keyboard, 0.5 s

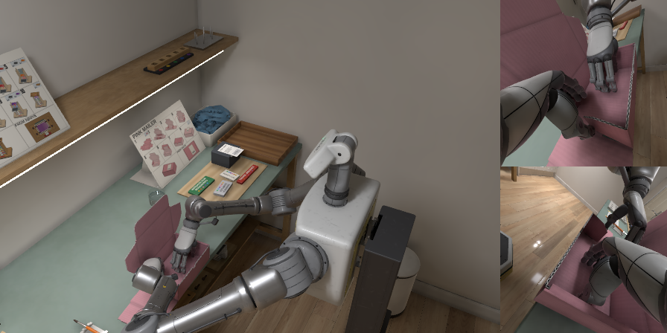R -213 1333 1227, -1 100 0, -42 0 -91, 73, tips 11 6 134, 25 94 135, 7 96 135, -11 97 131. L -297 1304 1118, 11 97 22, 26 19 -95, 63, tips 12 -11 134, 25 -90 135, 7 -91 135, -11 -89 132. Base. Camera 2171, 1 58 82, 100 -2 0

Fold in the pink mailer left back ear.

R> x1 thumb 0 -2 0 index 0 1 0 middle 0 1 1 L> a13 r2 s36 i4 q1 j3 ring 0 -1 0
